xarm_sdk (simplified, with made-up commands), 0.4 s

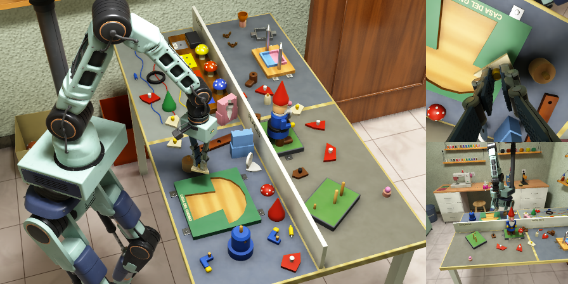R 342 180 125, 0 -1 -100, -98 21 0, 13. Base. Camera 868 -995 1441, -27 67 -69, 93 36 -2
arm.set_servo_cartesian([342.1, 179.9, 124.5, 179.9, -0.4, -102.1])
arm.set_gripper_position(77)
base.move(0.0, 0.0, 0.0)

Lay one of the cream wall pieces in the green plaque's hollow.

arm.set_servo_cartesian([371.4, 108.5, 113.3, 179.8, -0.1, -76.8])
arm.set_gripper_position(0)
